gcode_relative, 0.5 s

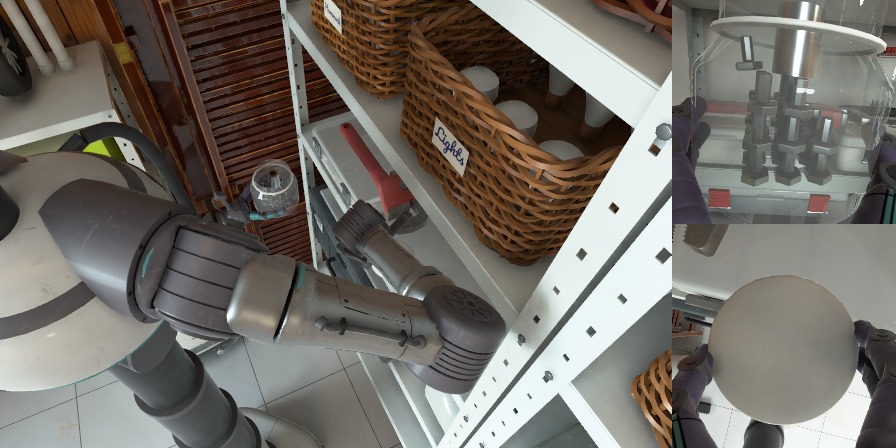R 303 -285 130, 40 -22 -89, -45 -89 2, 70, tips 0 -42 97, 8 39 97, -8 39 97. L 368 -23 127, 69 -68 26, -70 -71 0, 82, tips 0 48 96, 8 -45 97, -8 -45 97. Camera -135 -371 801, 56 24 -79, 36 -93 -3

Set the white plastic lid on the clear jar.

T1 G91 G1 X28.4 Y96.9 Z48.5 A0.4 B2.4 C18.4 S54.9
T2 G91 G1 X0.0 Y0.0 Z0.0 A0.0 B0.0 C0.0 S66.7
